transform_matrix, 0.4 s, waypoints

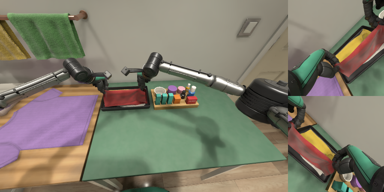R 598 -40 901, -1 0 -100, 98 18 -1, 0, tips 16 43 122, 23 57 125, 5 54 123, -10 43 56, -22 42 51. L 593 169 891, -1 1 -100, -99 17 1, 0, tips 16 -44 122, 24 -57 125, 6 -54 124, -10 -43 56, -22 -42 51. Base. Head -5 36. Camera 150 -8 1280, 71 -7 -70, -9 -100 1
right matrix: -0.183 0.983 -0.005 0.598 0.983 0.183 0.001 -0.040 0.002 -0.005 -1.000 0.901; gripper: 0.000; thumb: 0.016 0.043 0.122; index: 0.023 0.057 0.125; middle: 0.005 0.054 0.123; ring: -0.010 0.043 0.056; little: -0.022 0.042 0.051
left matrix: -0.171 -0.985 -0.011 0.593 -0.985 0.171 0.014 0.169 -0.012 0.014 -1.000 0.891; gripper: 0.000; thumb: 0.016 -0.044 0.122; index: 0.024 -0.057 0.125; middle: 0.006 -0.054 0.124; ring: -0.010 -0.043 0.056; little: -0.022 -0.042 0.051
base: 0.000 0.000 0.000
head: -0.087 0.630

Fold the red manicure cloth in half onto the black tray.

right matrix: -0.183 0.983 -0.003 0.608 0.983 0.183 0.002 -0.039 0.002 -0.003 -1.000 0.886; thumb: 0.019 0.065 0.111; index: 0.021 0.045 0.120; middle: 0.005 0.046 0.119; ring: -0.010 0.044 0.056; little: -0.021 0.041 0.052
left matrix: -0.171 -0.985 -0.010 0.604 -0.985 0.171 0.014 0.169 -0.012 0.012 -1.000 0.876; thumb: 0.019 -0.065 0.111; index: 0.021 -0.043 0.120; middle: 0.005 -0.044 0.119; little: -0.021 -0.042 0.051
head: -0.087 0.628
